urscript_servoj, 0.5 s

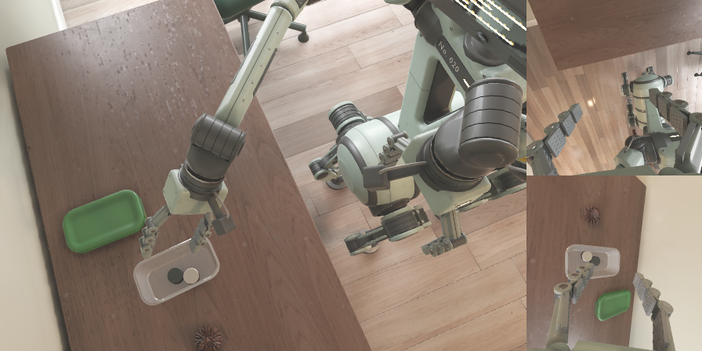R joints 122 -5 -121 50 -58 54 -39, 760 130 170, 54 28 -79, 84 -11 53, 76. L joints -14 141 49 89 142 -109 37, 416 243 330, 0 0 -100, 0 -100 0, 116. Torso joints 181. Camera 662 337 914, -12 -34 -93, -93 37 -1
servoj([2.1362, -0.0822, -2.1120, 0.8701, -1.0042, 0.9350, -0.6836]) # right
rq_move(88) # right
servoj([-0.2411, 2.4544, 0.8633, 1.5495, 2.4788, -1.9062, 0.6522]) # left
rq_move(0) # left
set_torso([0.181])

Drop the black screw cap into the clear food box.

servoj([2.3279, 0.0913, -2.1112, 1.2397, -1.0295, 0.9089, -0.5301]) # right
rq_move(57) # right
